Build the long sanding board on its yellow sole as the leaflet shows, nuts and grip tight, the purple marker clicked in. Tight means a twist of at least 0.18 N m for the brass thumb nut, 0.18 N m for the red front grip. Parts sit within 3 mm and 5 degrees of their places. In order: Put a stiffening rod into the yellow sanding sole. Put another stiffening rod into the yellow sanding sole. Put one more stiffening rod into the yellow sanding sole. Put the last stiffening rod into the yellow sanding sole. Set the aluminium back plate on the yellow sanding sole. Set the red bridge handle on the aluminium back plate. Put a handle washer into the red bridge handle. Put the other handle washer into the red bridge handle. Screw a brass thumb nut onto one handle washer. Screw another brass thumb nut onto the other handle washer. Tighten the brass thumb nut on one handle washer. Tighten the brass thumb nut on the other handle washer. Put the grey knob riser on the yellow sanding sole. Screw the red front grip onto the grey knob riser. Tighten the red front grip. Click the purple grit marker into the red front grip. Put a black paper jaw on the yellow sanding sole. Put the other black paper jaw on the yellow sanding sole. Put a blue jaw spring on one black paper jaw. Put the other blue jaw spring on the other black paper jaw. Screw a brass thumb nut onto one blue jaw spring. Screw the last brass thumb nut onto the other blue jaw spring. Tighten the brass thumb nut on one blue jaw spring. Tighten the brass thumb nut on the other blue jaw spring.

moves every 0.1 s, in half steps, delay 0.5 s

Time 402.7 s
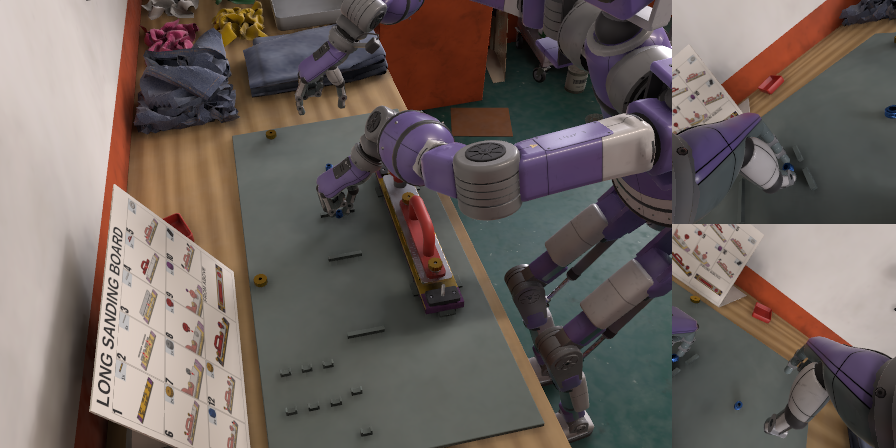C545 R479692533500600500402500481048t514504625i515589625m506544574r490540566e552650595 L486722484500600500598500518004t516468624i516441626m507455565r490458557e545654423

L505498476500502500500
L512496450500504500500e514488449
L525488421501510503500e527480418
L536482407501516503500e541478396
L548480399499520502500t501494499i501507498m500501501e558480383
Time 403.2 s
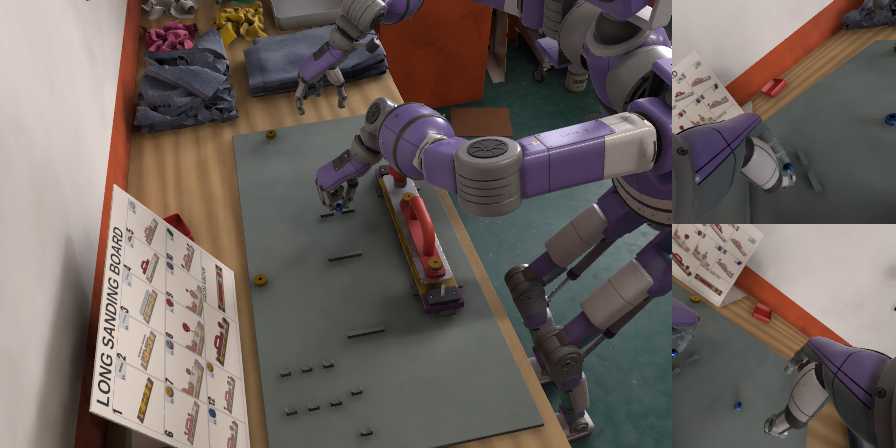C545 R479692533500600500402500481048t514504625i515589625m506544574r490540566e552650595 L486718484500600500598500518004t516468624i516441626m507455565r490458558e545652423

L556476400499522502500t501492498i501508497m500501500e569478387
L564474404501524503500t501491498i501509497m500500499r500500499e584478389
L567476405499526502500t501490497i501510496m500499498r500500498e594480396
L569474411498528504500t501488496i501511496e604484407
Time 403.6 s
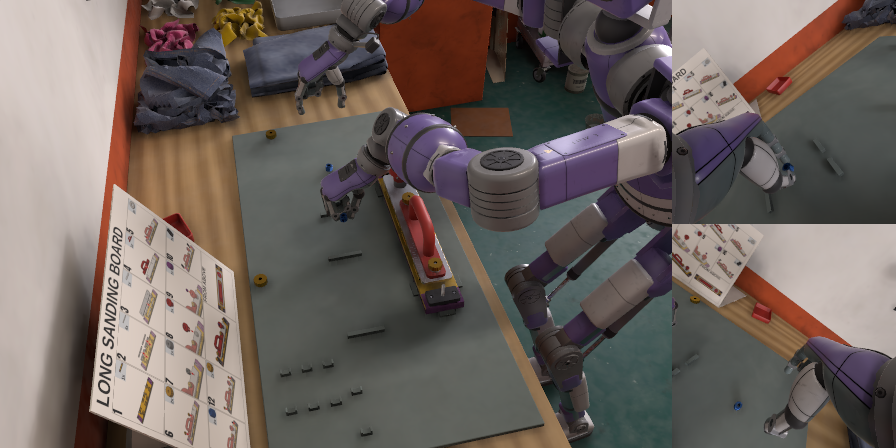C545 R479692533500600500402500481048t514504625i515589625m506544574r490540566e552649595 L490716472499600500599501513004t516468624i516441626m507455565r490458558e548650413

L575476413498528504500t501487496i502512496m500500498r500499499e617486413
L581478418499528502500e624492427
L584486426499526502500e629500438
L581494443499522502500e617504456
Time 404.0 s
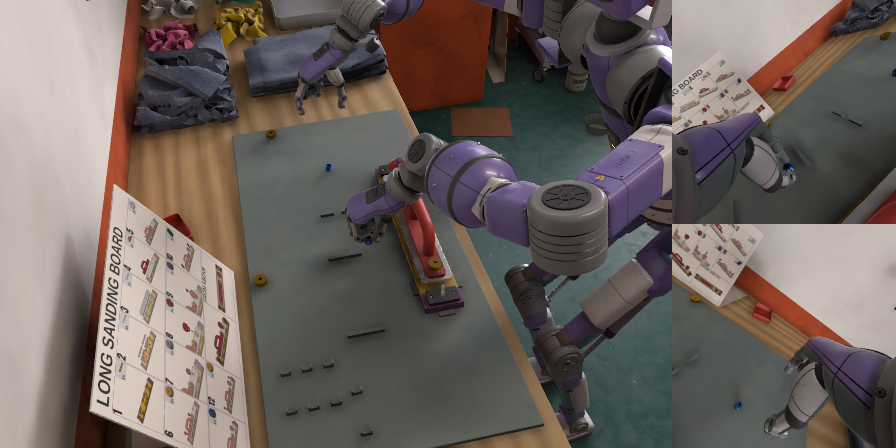C545 R479691533500600500402500481048t514504625i515589625m506544574r490540566e552650595 L502711452496600501600504496003t516468624i516442625m507456565r490458558e562645389

L572504463499516502500
L550514481500510500500
L527520495t500490497i501511496r500500499
L509516500t500494499i501507498
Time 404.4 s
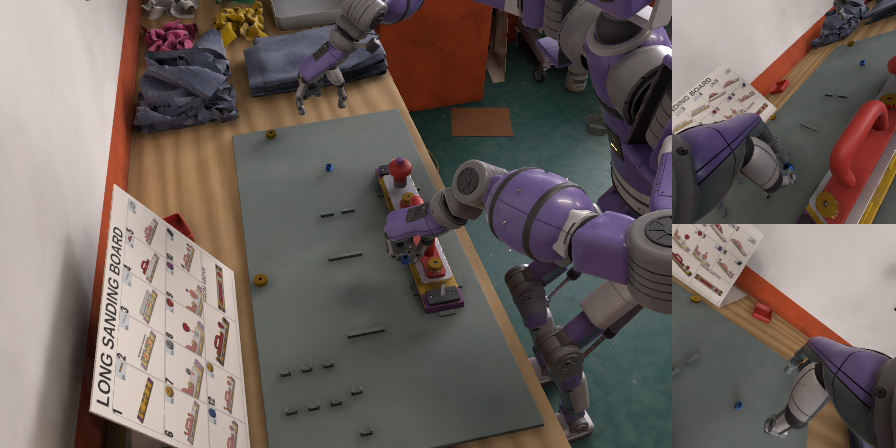C545 R479691533500600500402500481048t514504625i515589625m506544574r490540566e552650595 L518706434493600500597507476003t516467624i516442626m507455563r490457556e586643371

Lt500496499i501505498m500500501r500501501
Lt500495499m500500502
Lr500501502
Lm499500502
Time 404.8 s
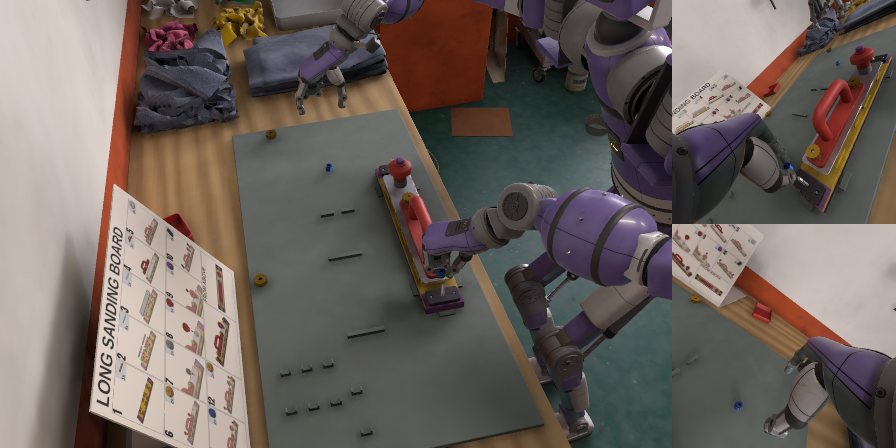C545 R479691533500600500402500481048t514504625i515589625m506544574r490540566e552650595 L531708427491600501594508466003t516467624i516442626m507455563r490457556e607645364

L498508499499500497500
L498518499497500497500
L499526497
L499530497
